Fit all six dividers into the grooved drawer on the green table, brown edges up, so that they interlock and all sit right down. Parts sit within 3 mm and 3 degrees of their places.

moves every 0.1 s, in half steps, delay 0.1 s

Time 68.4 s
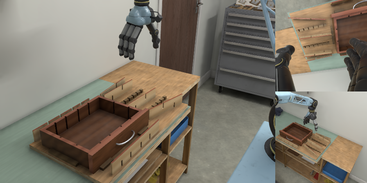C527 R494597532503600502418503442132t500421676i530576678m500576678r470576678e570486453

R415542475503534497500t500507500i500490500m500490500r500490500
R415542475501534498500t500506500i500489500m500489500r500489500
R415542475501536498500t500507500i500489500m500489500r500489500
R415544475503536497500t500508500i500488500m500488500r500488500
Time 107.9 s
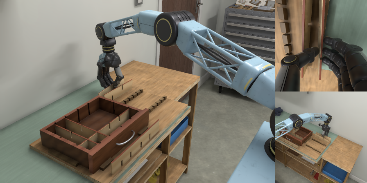C527 R465658581507600496413508549004t500484676i530511678m500511679r470512678e528562494

Rt500499500i500495500m500500499r500496500
Rt500501500i500499500m500498499r500500499
Rt500508497i500497499m500495498r500497499
Rt500516493i500495497m500491497r500495497
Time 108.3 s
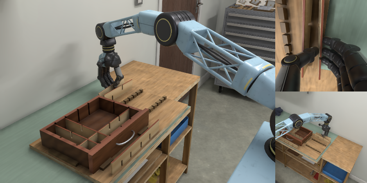C527 R465658581507600496413508549002t500485676i530510678m500510678r470511678e528562494

R500496500t500520491i500491496m500489496r500491497
R500472500i500491496
R499440498
R500414494500498500500r500491496
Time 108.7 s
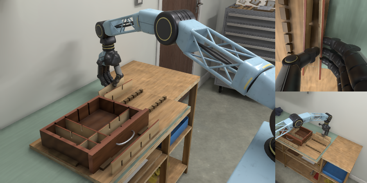C527 R465652581507600496413508549000t500486675i530510678m500510678r470510678e529559493

R500408485500494500500
R497422468501480502500m500489495
R495444447499468504500
R493466433499464504500
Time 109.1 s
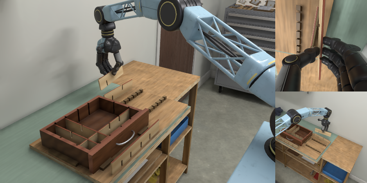C527 R464635572505600497406506534000t500486675i530510678m500510678r470510677e532543488

R493482427499464504500
R492492423499462504500e526426469
R492496423499462504500e527436473
R492498425497464505500e523446472
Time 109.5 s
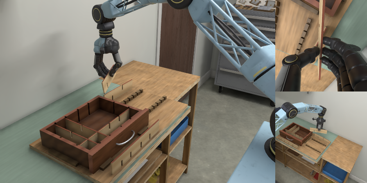C527 R462634556502600499400502506000t500486675i530510678m500510678r470510677e537526480

R492500425497464505500
R492500425497464505500
R493498427497464505500
R492498425497464505500
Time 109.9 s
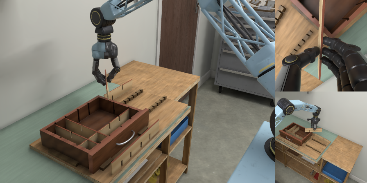C527 R460634542499600498402499482000t500486675i530510678m500510678r470510677e541516474

R494498425495464504500
R492498425495464504500
R491498428495462504500
R492500425495462504500
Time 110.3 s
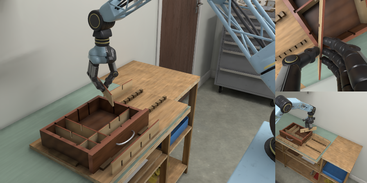C527 R459634525497600495411495455000t500486675i530510678m500510678r470510677e544510470

R492500425495464504500
R492500425495464504500
R490498426495464504500
R493500427495464504500
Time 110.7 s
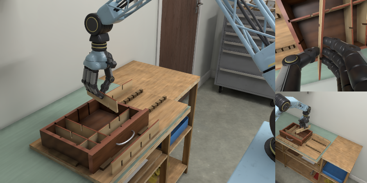C527 R457634508496600491427491432000t500486675i530510678m500510678r470510677e547506467

R493506429494466502500
R493516442496472501500
R493520456496480501500
R499514477498490501500
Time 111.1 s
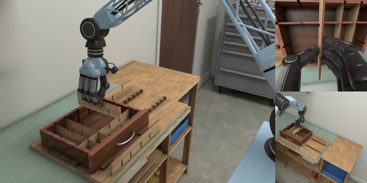C527 R455637495498599488443489419000t500486675i530510678m500510678r470510677e547505466

R500504494498496501500
hold
hold
R500502500
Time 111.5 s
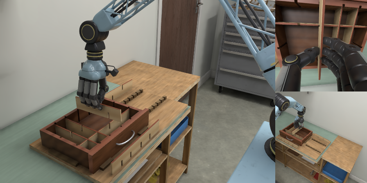C527 R455637495498599487445488418000t500486675i530510678m500510678r470510677e547505467

R500504500
R500510500i500491496r500492497
R500514500
R498516501
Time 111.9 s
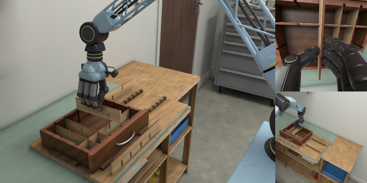C527 R455639495498599487444488418000t500486675i530510678m500510678r470510678e546506467

R497516503
R500516500503500503500
R505514496504500507500
R505508496504500507500
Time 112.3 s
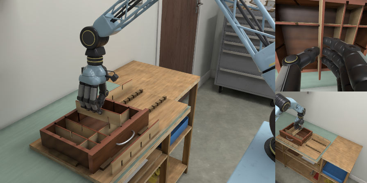C527 R456643494495599489445488418000t500486675i530510678m500510678r470510678e546506468

hold
R500500500
hold
R500502500
R502512499
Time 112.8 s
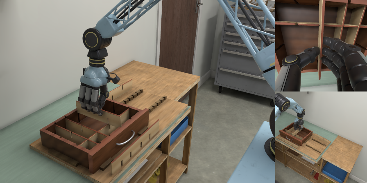C527 R456643494494599489445488418000t500486675i530510678m500510678r470510678e547506468

R502526499501500502500
R502534499
R502536499
R500536500
